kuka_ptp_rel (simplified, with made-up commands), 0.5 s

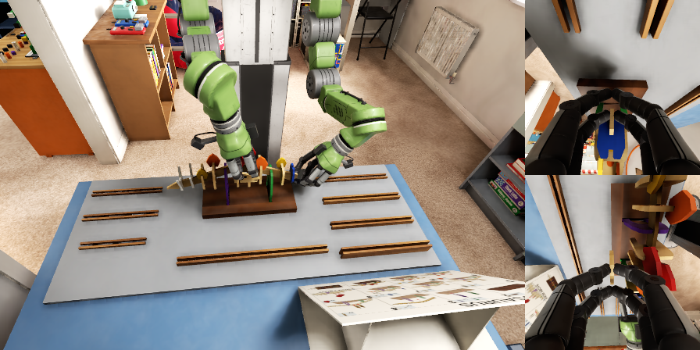R joints -7 -6 85 33 139 144 -45, 526 -82 207, -2 25 -97, -100 -2 1, 0, tips 19 -8 145, 18 7 146, -18 4 146, -18 -5 145. L joints 5 -10 34 84 89 -137 -121, 456 86 81, 0 -58 -82, 100 0 0, 0, tips 19 5 147, 18 -8 146, -18 -9 147, -18 9 146. Torso joints 745. Base. Camera 987 -115 698, -67 10 -74, 11 99 4

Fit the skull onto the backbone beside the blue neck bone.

R: PTP_REL {A1 -15.89, A2 -3.65, A3 -2.63, A4 9.60, A5 -0.25, A6 -0.84, A7 16.23}
L: PTP_REL {A1 -0.01, A2 0.07, A3 -0.03, A4 -0.06, A5 -0.02, A6 0.02, A7 -0.01}
